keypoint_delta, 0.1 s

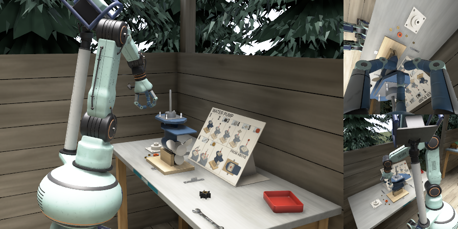R -118 315 1770, 24 96 11, 87 -27 42, 18, tips 0 -19 133, 14 8 132, -14 8 132. Base. Camera 1313, 0 20 98, 100 0 0

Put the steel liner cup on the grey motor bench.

R499492470516496509507495504t500502500i500500500m499500500 B500500500
